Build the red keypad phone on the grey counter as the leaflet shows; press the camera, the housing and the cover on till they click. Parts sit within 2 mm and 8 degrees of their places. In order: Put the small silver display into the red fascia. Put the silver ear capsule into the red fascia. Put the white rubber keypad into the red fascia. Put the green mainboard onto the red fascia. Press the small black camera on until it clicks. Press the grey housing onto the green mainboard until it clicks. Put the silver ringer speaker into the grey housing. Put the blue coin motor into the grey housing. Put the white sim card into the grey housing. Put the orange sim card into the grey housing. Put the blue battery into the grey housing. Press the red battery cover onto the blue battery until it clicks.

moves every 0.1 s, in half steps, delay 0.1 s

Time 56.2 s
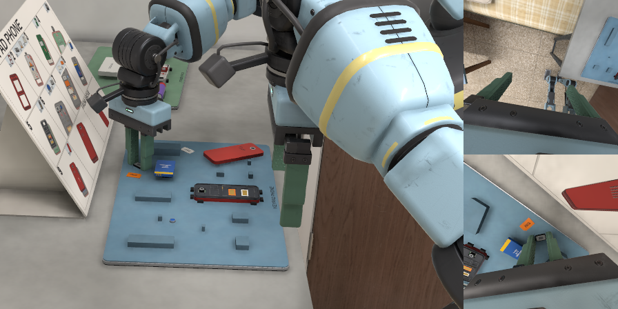C527 R467665563500600500422500563020e523591613 L523602431501600500497500600110e561580373

R500500500500500500497
hold
hold
R500500500500500500496
R500500500500500500508
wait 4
R500498500
R500494500
R500486500
R502478500
R506476496500504500500
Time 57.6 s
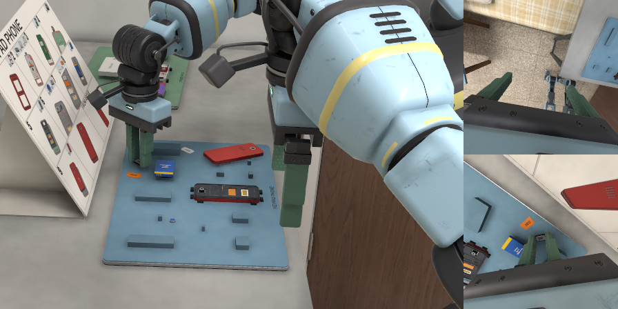C527 R468662563500600500422500563020e523590614 L523602431501600500497500600110e561580373

R512476490500510500500
R529484481500520500500
R543490471500530500500
R557496460500540500500
R568500452500548500500e504480500
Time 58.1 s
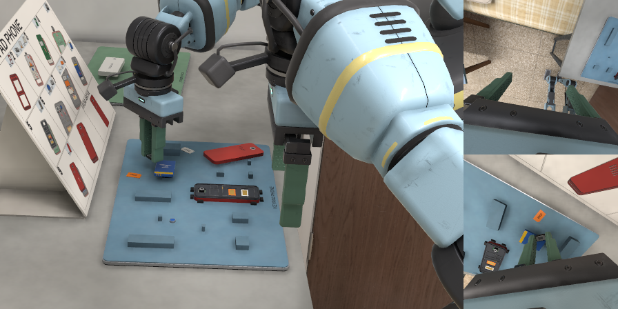C527 R477658557500600500438499579020e524587615 L523602431501600500497500600110e561580373

R576500448500554500500
R576500448500554498500
R574500450500552498500
R565502456498546500500
R549506466498536500500
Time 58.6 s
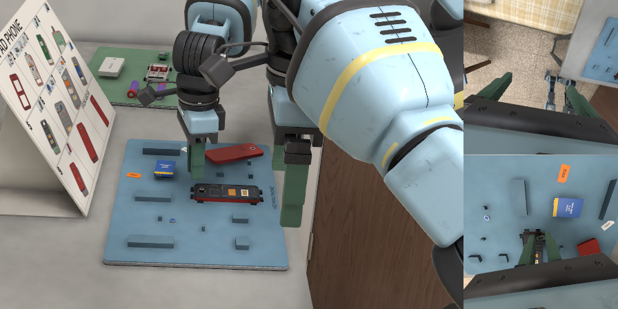C527 R497658543500600500482500598020e524583613 L523602431501600501497500600110e561580373

R537510475500526498500
R520508487500516498500
R510506494500508500500
hold
hold
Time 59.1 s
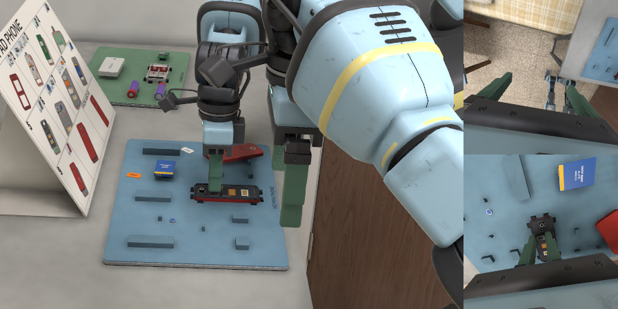C527 R502660539500600500496500600020e522583611 L523602431501600500497500600110e561580373

hold
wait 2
R500506500
R498512500e498498496
R498512500
R500506500
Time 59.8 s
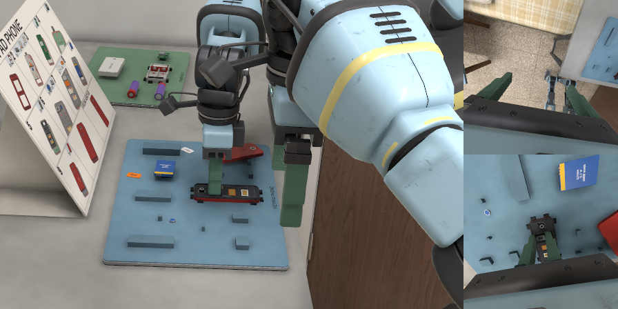C527 R502662539500600500496500600020e522583610 L523602431501600500497500600110e561580373

R502506500
hold
hold
R500500500500500500514
R500500500500500500505
hold
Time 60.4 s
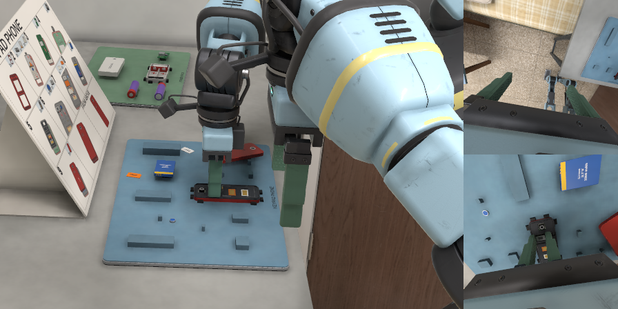C527 R502662539500600500496500600027e522583610 L523602431501600500497500600110e561580373

hold
hold
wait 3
R500492500
R500486498
R496482494500498500500
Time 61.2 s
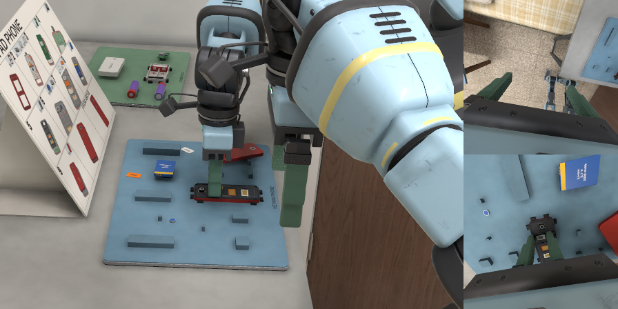C527 R502661539500600500496500600025e522583610 L523602431501600500497500600110e561580373

R492482490500496500500
R483486477500494500500
R475492463500492500500
R467498451500488500500
R462500443500484500500
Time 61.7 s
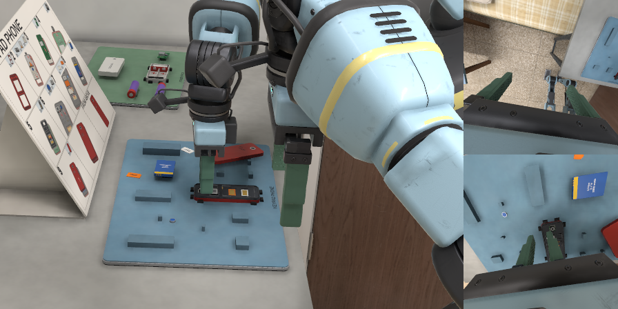C527 R497658531500600500489500599025e519582602 L523602431501600500497500600110e561580373

R460502441500484500500
R464504447500486502500
R471506457498490502500
R481506469498494500500
R489506484500496500500
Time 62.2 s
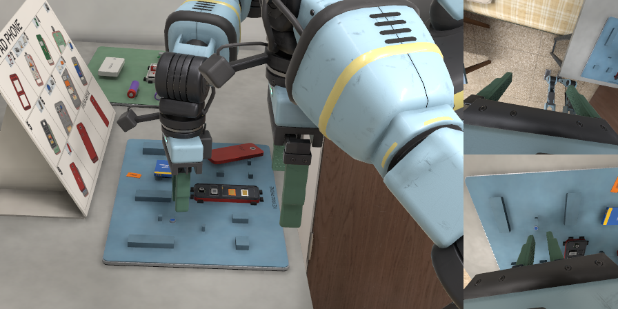C527 R488659518501600499478501597025e514585589 L523602431501600500497500600110e561580373

R494504494
R498502498
hold
hold
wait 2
R500504500500512500497
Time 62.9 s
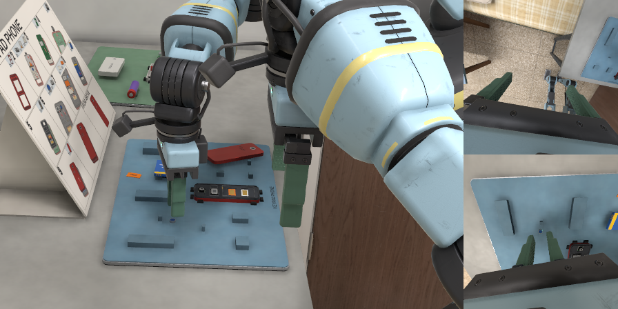C527 R487659517500600500477500597025e514586588 L523602431501600500497500600110e561580373

R500508500500522500496e500496496
R500512498500518500497
R500514498
R500516500
R500514502
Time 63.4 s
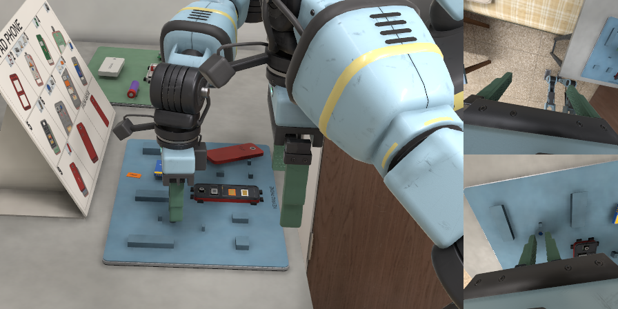C527 R487663517500600500488501599019e513587587 L523602431501600500497500600110e561580373

R500510500
R500506500
R500504500
hold
hold
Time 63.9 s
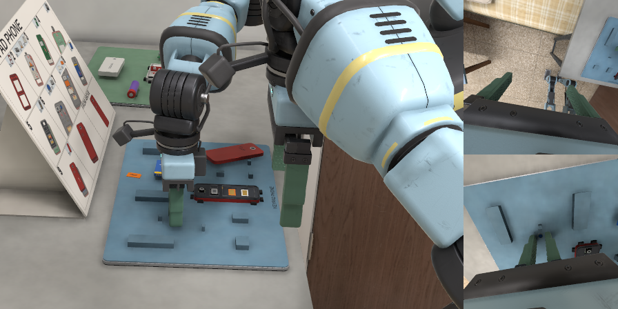C527 R487664517500600499488501599019e513588587 L523602431501600500497500600110e561580373

R500500500500500500497
R500500500500500500496
R500500500500500500497
hold
R500500500500500500497
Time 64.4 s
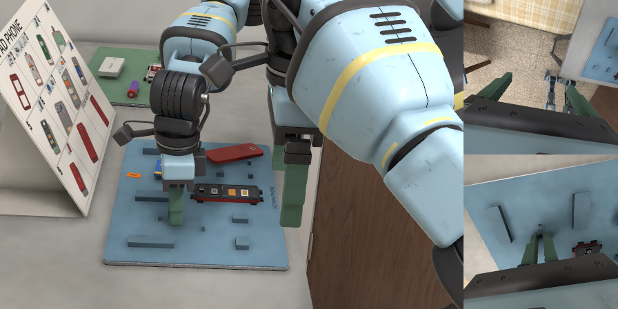C527 R487664517500600499488501599013e513588587 L523602431501600500497500600110e561580373

hold
R500500500500500500497
hold
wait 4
R500498500
R500494500
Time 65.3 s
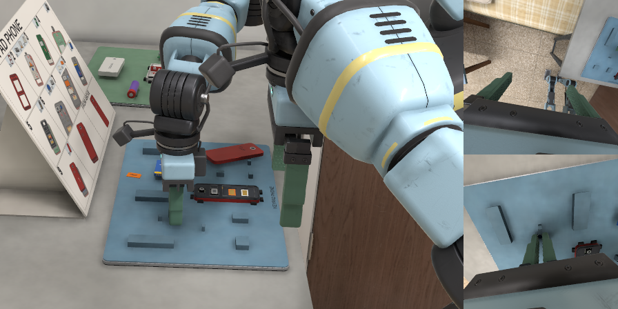C527 R487664517500600500488501599009e513588587 L523602431501600500497500600110e561580373

R500486500
R500480500
R502476504500494500500
R504476508500486500500
R509484518500472500500
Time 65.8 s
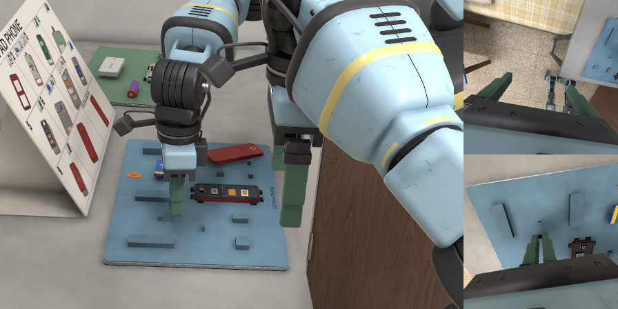C527 R488659518500600499483501599009e514585588 L523602431501600500497500600110e561580373

R515490528500458500500
R519496537500444500500
R521500543500434500500e515494546
R525500549500428500500
R526500551500424500500
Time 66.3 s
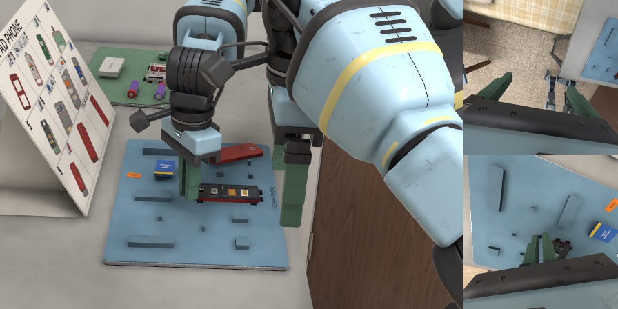C527 R493658529499600500434500575009e517584600 L523602431501600501497499600110e561580373

R526500551500422498500
R524500551500422498500
R525502547500428500500
R523504543500436500500e523500541
R517506533502450500500
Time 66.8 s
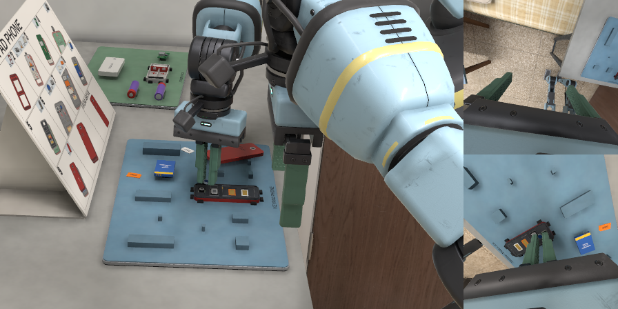C527 R500658542499600500401499515009e524585614 L523602431501600501497499600110e561580373

R511508522502464500500
R506508512500480498500
R504506506500492498500
hold
R500500500500498500500
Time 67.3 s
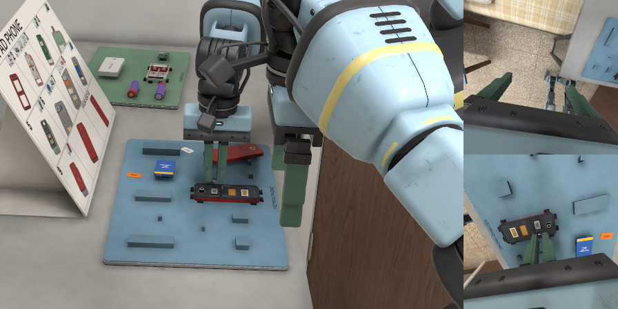C527 R502660545500600500400500497009e525586616 L523602431501600500497500600110e561580373

R500500500
hold
hold
R500506500
R500510500498500502500
R500512500
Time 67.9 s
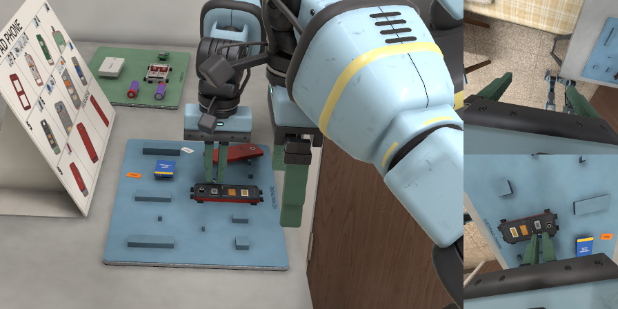C527 R502661545499600500400499496009e525587617 L523602431501600500497500600110e561580373

R500510500
hold
hold
hold
R500500500500500500505
hold
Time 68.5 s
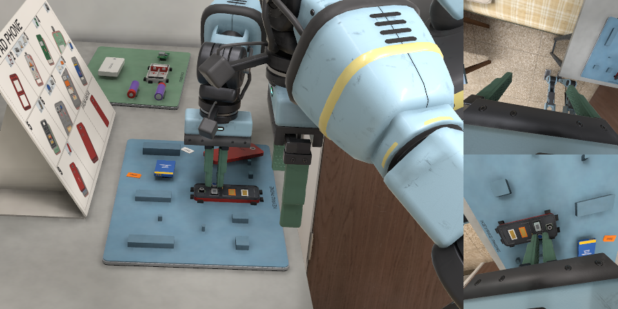C527 R502662545499600499400499496009e525588617 L523602431501600500497500600110e561580373

hold
hold
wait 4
R500494500
R500486500
R498482506500502500500
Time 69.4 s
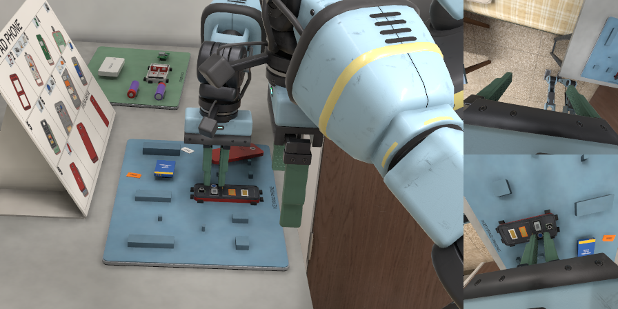C527 R502661545499600499400499496014e526587617 L523602431501600500497500600110e561580373

R496482516502506500500
R489488532502516500500
R483492547502526500525
R478498563502532498500e529496537
R474500575502538498500
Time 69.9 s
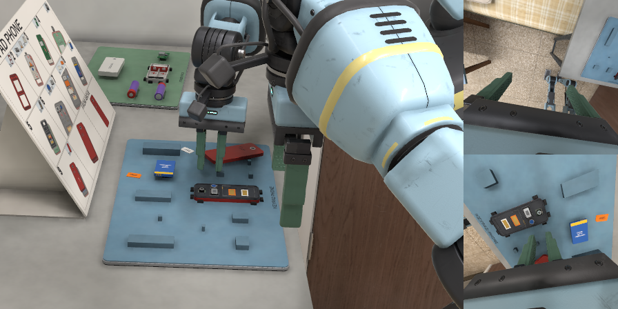C527 R498658556499600501401499514035e531586624 L523602431501600501497499600110e561580373

R471500581504542498500
R471500583504544498500
R474502579504542498500
R476502569504536498500
R480506553504528500500e516502514
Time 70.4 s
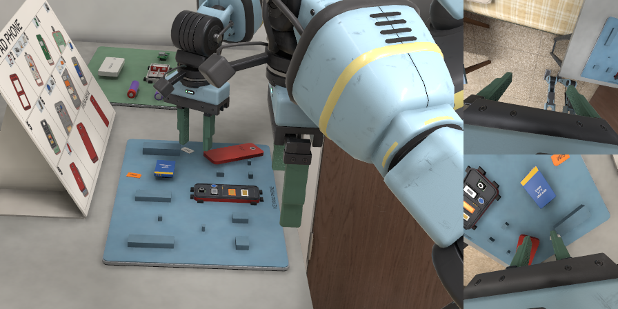C527 R491658577502600503414500551039e539588633 L523602431501600501497500600110e561580373

R487508540504520500500e510500508
R491506522502512500500e504502504
R498506510500506500500e502502502
hold
R500502502
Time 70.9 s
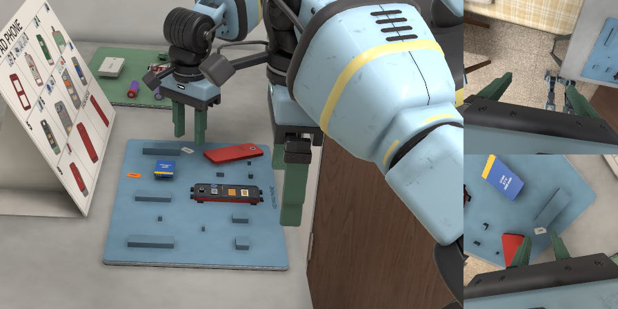C527 R489660584503600504420500560039e541588634 L523602431501600500497500600110e561580373

hold
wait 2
R500512498500500500496
R498522500
R500522500
R500516500
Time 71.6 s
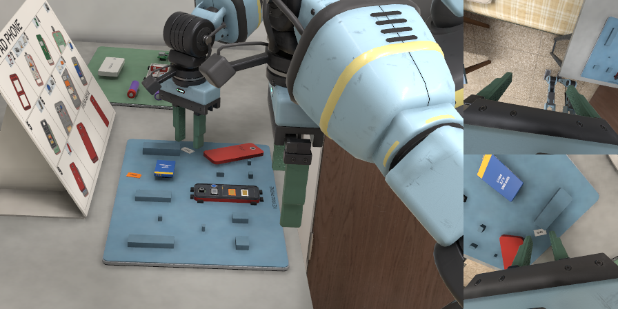C527 R488663584503600504420500560035e540590634 L523602431501600500497500600110e561580373

R500510500
R500508500
R500506500
R500504500
hold
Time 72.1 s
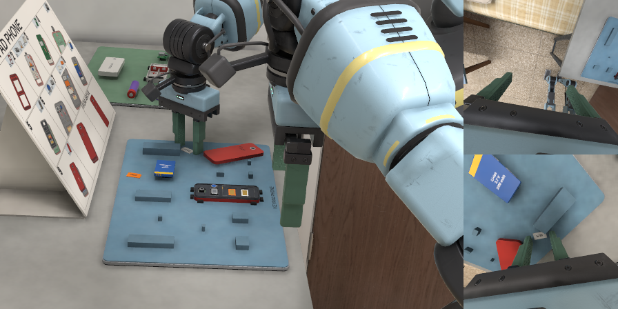C527 R489665584502600504420500560035e540590634 L523602431501600500497500600110e561580373

R500506500
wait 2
R500504500
R500502500500498500497
hold
R500502500500500500497
hold
R500502500500500500497
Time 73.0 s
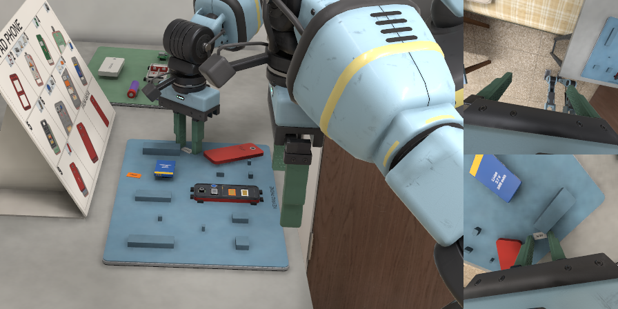C527 R489665583502600504420500560029e540590634 L523602431501600500497500600110e561580373

hold
hold
hold
R500502500500500500497
hold
hold
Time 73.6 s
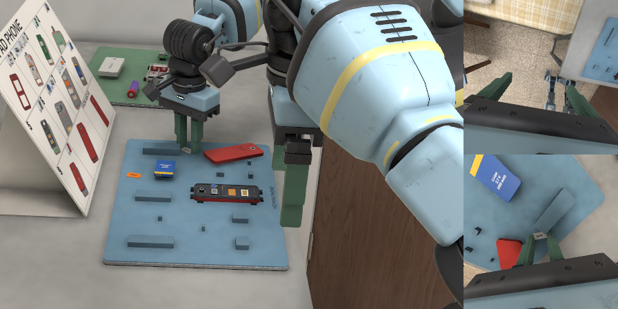C527 R488665583502600504420500560025e540590634 L523602431501600500497500600110e561580373

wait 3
R500500502
R500496502
R500486500
R500478498
R504474494500504500500
